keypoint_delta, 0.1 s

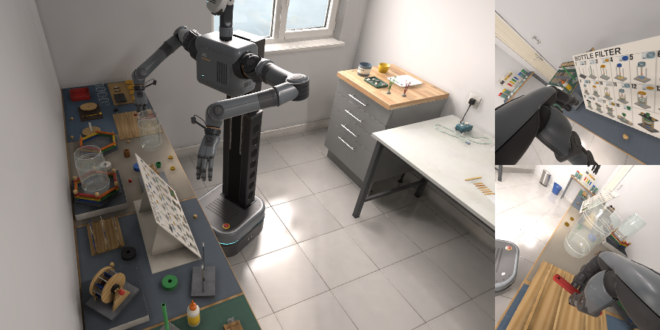R -547 1051 1829, -1 100 0, 18 0 -98, 4, tips 16 36 123, 24 56 125, 6 56 125, -13 42 57. L -120 871 1113, 1 100 0, 16 0 99, 96, tips 17 13 122, 29 -106 123, 6 -107 125, -18 -107 121. Base. Camera 1143, 3 61 80, 100 -6 0

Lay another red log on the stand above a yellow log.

R481500488505500497497500505t506536481i499481491m500482489r500499500 L500500500 B500500500
